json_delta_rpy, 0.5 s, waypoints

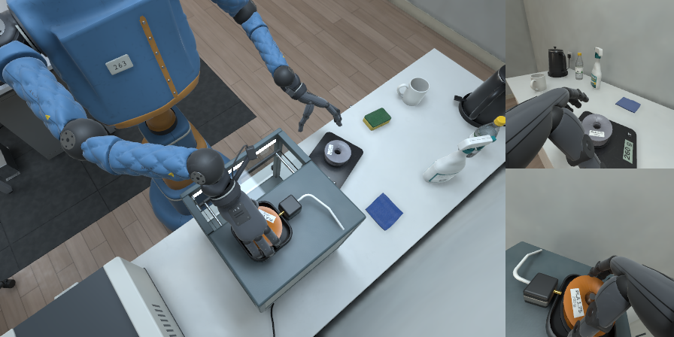R 707 -7 1208, 7 25 -97, 98 -17 2, 93, tips 17 -12 122, 28 96 125, 6 99 125, -17 93 121. L 483 426 960, 59 -28 -75, -50 -87 -7, 96, tips 17 22 117, 30 -116 118, 6 -117 119, -19 -116 116. Camera 873 -130 1924, -38 24 -89, 61 80 -4

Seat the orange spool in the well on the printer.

{"right": {"position": {"x": -0.9, "y": 0.2, "z": 0.5}, "rotation": {"roll": 0.0, "pitch": -0.1, "yaw": 0.0}, "grip": 0.82, "thumb": {"thumb_x": 0.1, "thumb_y": 24.0, "thumb_z": 4.0}, "index": {"index_x": 0.1, "index_y": -15.3, "index_z": 1.1}, "middle": {"middle_x": 0.0, "middle_y": -9.1, "middle_z": 0.3}, "ring": {"ring_x": -1.1, "ring_y": -2.4, "ring_z": 0.1}}, "left": {"position": {"x": -1.5, "y": 1.1, "z": -2.0}, "rotation": {"roll": 0.3, "pitch": 0.2, "yaw": -0.2}, "thumb": {"thumb_x": 0.0, "thumb_y": -0.4, "thumb_z": -0.4}, "index": {"index_x": 0.4, "index_y": 0.6, "index_z": 1.1}, "middle": {"middle_x": 0.0, "middle_y": -0.2, "middle_z": 0.1}, "ring": {"ring_x": 0.3, "ring_y": -0.2, "ring_z": -0.1}}}
